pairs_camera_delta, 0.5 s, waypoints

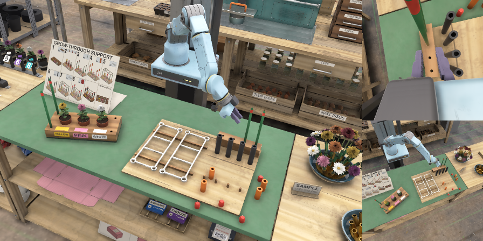R 257 -16 1452, 64 73 23, -39 57 -72, 24. Base. Camera 1064, 5 -78 -63

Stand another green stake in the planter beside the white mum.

position x=+40 y=+47 z=+11 rotation rx=-0.3 ry=-0.3 rz=+0.1 | base forward=+0 left=+0 turn_left=+0.0
